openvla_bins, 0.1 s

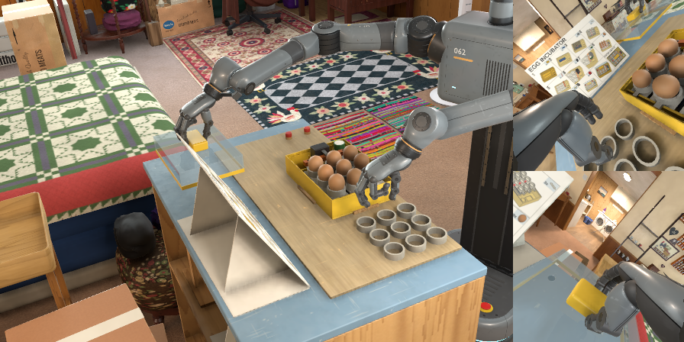R -185 -99 1735, -6 89 45, -91 14 -40, 43, tips 16 16 124, 26 75 125, 6 75 125, -13 42 57. L 301 64 1418, 9 85 52, 98 -16 9, 51, tips 17 -13 124, 27 -80 124, 6 -80 125, -13 -40 67. Base. Camera 1704, -9 -85 -51

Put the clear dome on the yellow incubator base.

129 126 129 128 128 128 75 128 128 128 128 128 128 128 128 128 128 128 128 129 127 129 127 128 129 133 128 128 128 128 128 128 128 128 128 128 128 128 109 128 127
